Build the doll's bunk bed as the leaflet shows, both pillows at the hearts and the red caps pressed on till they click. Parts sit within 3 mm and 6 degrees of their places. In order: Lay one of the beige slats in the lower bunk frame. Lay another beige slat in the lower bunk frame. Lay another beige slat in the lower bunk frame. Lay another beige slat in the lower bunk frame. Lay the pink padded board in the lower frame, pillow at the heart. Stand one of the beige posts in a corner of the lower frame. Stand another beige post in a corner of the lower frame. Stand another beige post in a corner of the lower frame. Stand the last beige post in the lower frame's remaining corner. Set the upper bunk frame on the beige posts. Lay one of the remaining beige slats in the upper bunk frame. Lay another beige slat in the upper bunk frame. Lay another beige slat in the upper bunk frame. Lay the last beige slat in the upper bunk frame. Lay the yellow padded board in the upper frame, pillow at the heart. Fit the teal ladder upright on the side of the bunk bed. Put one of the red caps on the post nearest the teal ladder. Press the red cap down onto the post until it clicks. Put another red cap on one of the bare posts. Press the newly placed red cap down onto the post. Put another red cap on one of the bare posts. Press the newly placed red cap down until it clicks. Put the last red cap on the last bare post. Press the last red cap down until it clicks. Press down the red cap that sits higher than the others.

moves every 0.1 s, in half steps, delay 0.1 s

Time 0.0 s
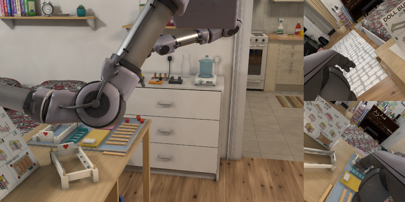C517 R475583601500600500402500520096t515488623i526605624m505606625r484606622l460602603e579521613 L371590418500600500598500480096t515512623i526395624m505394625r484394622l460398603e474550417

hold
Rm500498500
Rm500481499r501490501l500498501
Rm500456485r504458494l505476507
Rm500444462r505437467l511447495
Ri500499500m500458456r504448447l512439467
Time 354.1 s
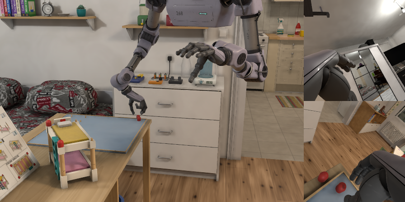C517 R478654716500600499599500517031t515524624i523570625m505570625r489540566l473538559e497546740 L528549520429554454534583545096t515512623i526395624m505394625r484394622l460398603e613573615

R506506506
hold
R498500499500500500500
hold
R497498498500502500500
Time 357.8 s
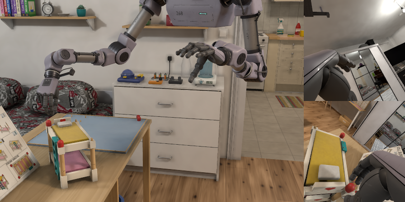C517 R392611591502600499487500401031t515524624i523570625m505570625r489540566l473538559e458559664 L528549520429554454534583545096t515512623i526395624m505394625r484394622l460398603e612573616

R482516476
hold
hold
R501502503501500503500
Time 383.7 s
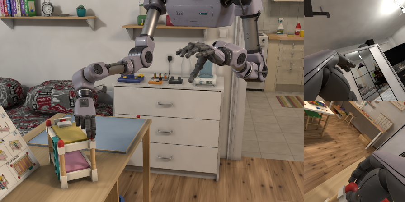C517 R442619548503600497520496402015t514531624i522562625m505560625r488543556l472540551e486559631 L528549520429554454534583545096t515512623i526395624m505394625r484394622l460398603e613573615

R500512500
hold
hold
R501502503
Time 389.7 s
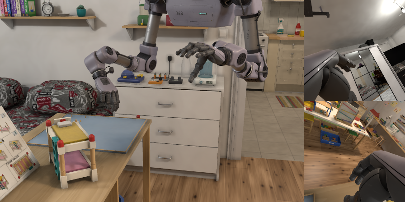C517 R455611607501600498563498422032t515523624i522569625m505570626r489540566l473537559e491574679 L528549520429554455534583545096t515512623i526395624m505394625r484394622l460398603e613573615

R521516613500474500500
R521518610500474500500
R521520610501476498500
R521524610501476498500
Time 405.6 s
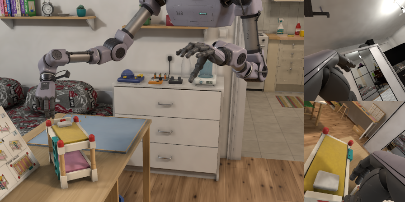C517 R392611582501600500506500400031t515524624i523570625m505570625r489540565l473538560e454552650 L528549520429554454534583545096t515512623i526395624m505394625r484394622l460398603e612573615

R479514488501520503500
R487524494500512500500
R494516498
hold
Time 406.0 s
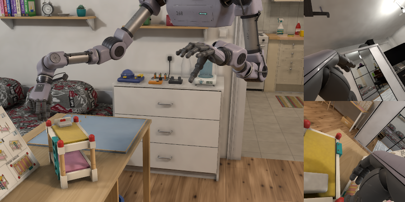C517 R388614580501600500493500400031t515524624i523570625m505570625r489540565l473538560e453551647 L528549520429554454534583545096t515512623i526395624m505394625r484394622l460398603e612573615

hold
R500502500
hold
hold
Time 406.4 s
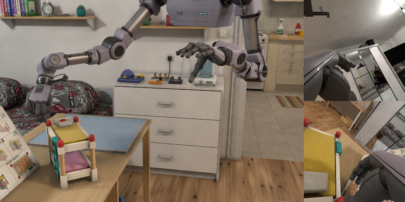C517 R388615581501600500492500400031t515524624i523570625m505570625r489540565l473538560e454551647 L528549520429554454534583545096t515512623i526395624m505394625r484394622l460398603e613573615

R501506498501500503500
R503512499
R503516502
R502514504
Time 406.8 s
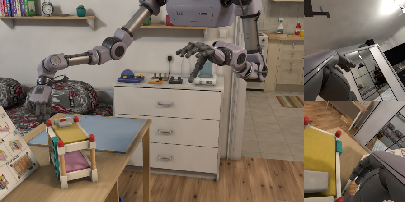C517 R388616580500600500492500400031t515524624i523570625m505570625r489540565l473538560e454551647 L528549520429554454534583545096t515512623i526395624m505394625r484394622l460398603e613573615

R506520506
R510524507
Rt500498500
Rt500496501
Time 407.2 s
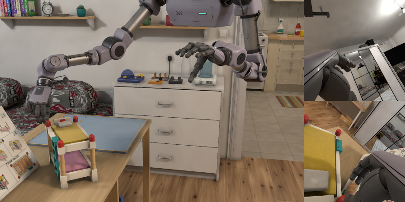C517 R388616580499600500492500400029t515526623i523570625m505570625r489540565l473538560e454551647 L528549520429554454534583545096t515512623i526395624m505394625r484394622l460398603e613573615

hold
Rt500495502
Rt500495502
R512526508t500495502
R512530508t500495502
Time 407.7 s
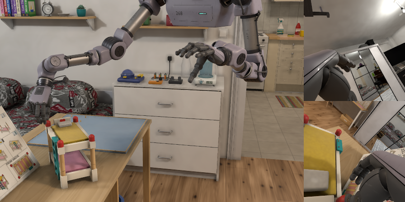C517 R388616580499600501492501400030t515525624i523570625m505570625r489540565l473538560e454551647 L528549520429554454534583545096t515512623i526395624m505394625r484394622l460398603e613573615

R513532509t500495502
R514536512
R516536513t500495501
hold
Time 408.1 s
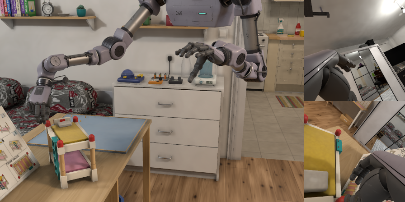C517 R387616580498600501492501400030t515525624i523570625m505570625r489540565l473538560e454551646 L528549520429554454534583545096t515512623i526395624m505394625r484394622l460398603e613573615

Rt500494501
hold
R515534510
R513526509t500495502
R510518507
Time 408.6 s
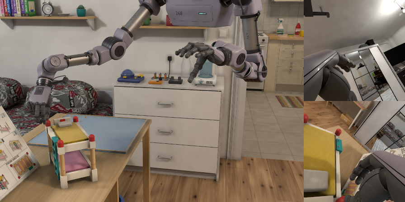C517 R387616580499600501492501400031t515524624i523570625m505570625r489540565l473538560e454551646 L528549520429554454534583545096t515512623i526395624m505394625r484394622l460398603e613573615

R507508504
R502500504
R501496513
R502492523t500499500
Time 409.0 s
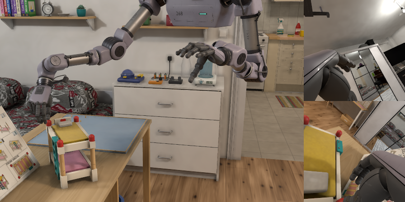C517 R388615581500600501492501400035t515520626i523570625m505570625r489540565l473538560e454551647 L528549520429554454534583545096t515512623i526395624m505394625r484394622l460398603e613573615

R503494531t500503499
R504498529t500504498
R501500520t500503499
hold
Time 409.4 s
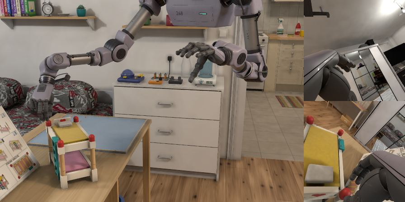C517 R389615587499600500492500400032t515523624i523570625m505570625r489540565l473538560e455555654 L528549520429554454534583545096t515512623i526395624m505394625r484394622l460398603e613573615

hold
hold
R502514501
R502528501
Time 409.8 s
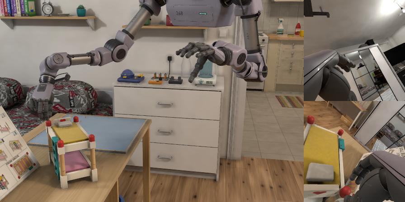C517 R389615587500600500492500400032t515523625i523570625m505570625r489540565l473538560e455555654 L528549520429554454534583545096t515512623i526395624m505394625r484394622l460398603e613573615

R501532498
R501524498
R500514500
hold
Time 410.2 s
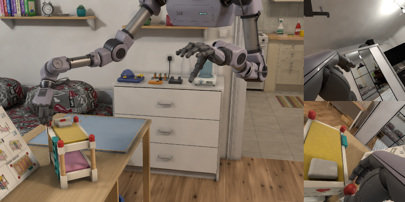C517 R389620587500600500492500400032t515523625i523570625m505570625r489540565l473538560e455554652 L528549520429554454534583545096t515512623i526395624m505394625r484394622l460398603e612573615

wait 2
Rt500504500i500498500m500497500
Rt500506500i500496500m500496500
Rm500496500
Rt500505500i500496500m500496500
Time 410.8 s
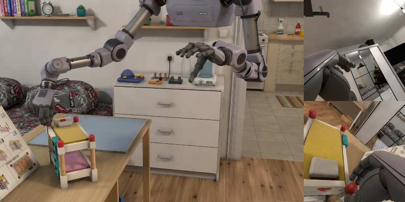C517 R389621587500600500492500400027t515526625i522568625m505568625r489540565l473538560e455554652 L528549520429554454534583545096t515512623i526395624m505394625r484394622l460398603e613573615

Rt500505500i500496500m500496500
Ri500496500m500496500
Rt500500499i500496500m500495500
Rt500504499i500499500m500499500
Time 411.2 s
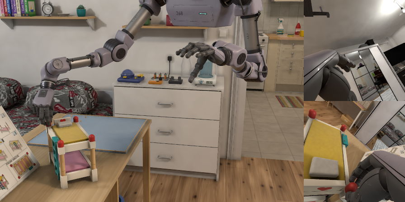C517 R389621587500600500492500400018t515531625i522564625m505564625r489540565l473538560e455554652 L528549520429554454534583545096t515512623i526395624m505394625r484394622l460398603e613573615

Rt501512497i500497499m500497499r500501499l500500498
Rt502519494i500495498m500495497r500500497
Rt502519494i499493497m500493496l500500497
Ri499491497m500491496r500500497
